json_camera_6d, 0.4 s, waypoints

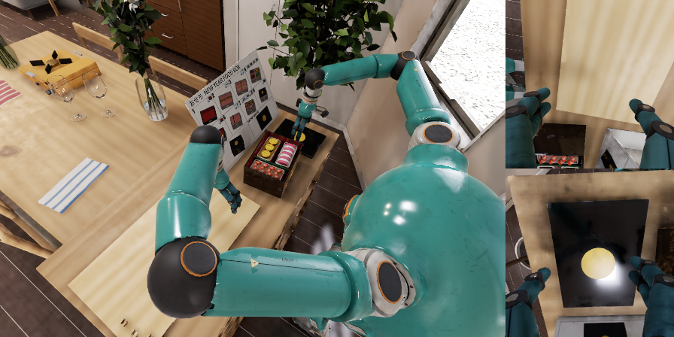R 206 -166 1057, -4 61 79, -52 66 -54, 115, tips 0 -67 145, 12 66 147, -12 66 147. L -106 84 731, -3 60 80, -90 -36 24, 116, tips 0 68 146, 12 -65 147, -12 -66 146. Base. Camera 777, 4 -61 -79
{"right": {"position": [0.206, -0.166, 1.057], "rotation": [0.855, 0.431, -0.289, -0.517, 0.663, -0.541], "gripper": 0.115, "thumb": [0.000, -0.067, 0.145], "index": [0.012, 0.066, 0.147], "middle": [-0.012, 0.066, 0.147]}, "left": {"position": [-0.106, 0.084, 0.731], "rotation": [-0.432, 0.709, -0.557, -0.901, -0.363, 0.237], "gripper": 0.116, "thumb": [0.000, 0.068, 0.146], "index": [0.012, -0.065, 0.147], "middle": [-0.012, -0.066, 0.146]}, "base": [0.000, 0.000, 0.000]}

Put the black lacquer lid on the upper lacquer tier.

{"right": {"position": [0.204, -0.163, 1.062], "rotation": [0.855, 0.432, -0.288, -0.517, 0.663, -0.541], "gripper": 0.126, "thumb": [0.000, -0.075, 0.145], "index": [0.012, 0.074, 0.147], "middle": [-0.012, 0.074, 0.147]}, "left": {"position": [-0.107, 0.084, 0.731], "rotation": [-0.432, 0.709, -0.557, -0.901, -0.363, 0.237], "gripper": 0.116, "thumb": [0.000, 0.067, 0.146], "index": [0.012, -0.066, 0.147], "middle": [-0.012, -0.065, 0.147]}, "base": [0.000, 0.000, 0.000]}
